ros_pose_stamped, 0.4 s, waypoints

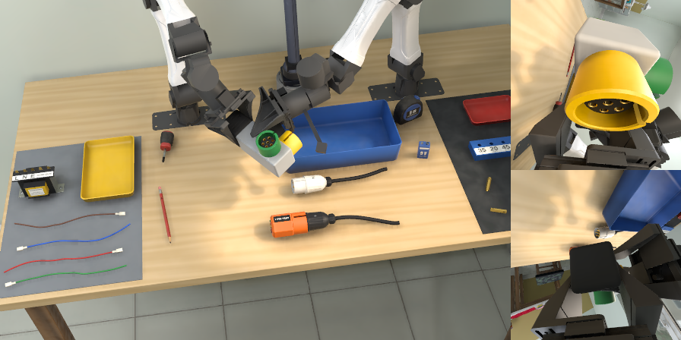R 303 -170 166, 39 56 -74, -58 76 27, 56. L 342 -135 169, 27 -93 -24, 16 -20 97, 56. Camera 1383 -205 1250, -66 4 -75, 12 99 -6
right_pose: {position: {x: 0.3027, y: -0.1703, z: 0.1664}, orientation: {x: -0.254, y: 0.896, z: 0.231, w: 0.281}}
right_gripper: {position: 0.0560}
left_pose: {position: {x: 0.3420, y: -0.1346, z: 0.1689}, orientation: {x: 0.772, y: 0.148, z: 0.054, w: 0.616}}
left_gripper: {position: 0.0557}

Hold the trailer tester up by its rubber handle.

right_pose: {position: {x: 0.3029, y: -0.1701, z: 0.1662}, orientation: {x: -0.253, y: 0.897, z: 0.231, w: 0.281}}
right_gripper: {position: 0.0459}
left_pose: {position: {x: 0.3420, y: -0.1341, z: 0.1687}, orientation: {x: 0.772, y: 0.148, z: 0.054, w: 0.616}}
left_gripper: {position: 0.0747}
